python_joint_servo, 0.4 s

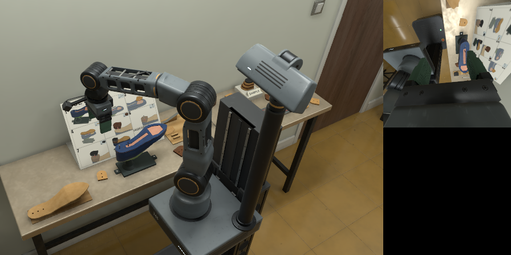R joints 57 -3 102 1 81 -57, 256 -298 403, 1 0 -100, 0 -100 0, 77. Torso joints 529. Base. Camera 639 658 1293, -48 -57 -67, -81 59 7
arm.servo_j([0.994, -0.060, 1.788, 0.010, 1.408, -0.996])
arm.gripper.move(0.077)
torso.move(0.529)
base.move(0.000, 0.000, 0.000)

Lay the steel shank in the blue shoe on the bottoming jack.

arm.servo_j([1.322, -0.096, 1.851, 0.019, 1.383, -1.313])
arm.gripper.move(0.029)
